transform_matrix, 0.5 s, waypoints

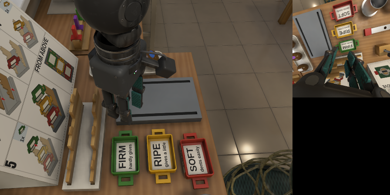R 667 -5 969, 0 0 -100, 31 95 0, 32. Base. Camera 594 229 1339, 7 -57 -82, -99 -15 2
matrix: -0.949 0.314 -0.002 0.667 0.314 0.949 -0.003 -0.005 0.001 -0.003 -1.000 0.969; gripper: 0.032
base: 0.000 0.000 0.000

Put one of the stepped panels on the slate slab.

matrix: -0.618 0.786 -0.001 0.710 0.786 0.618 -0.004 -0.005 -0.002 -0.003 -1.000 0.950
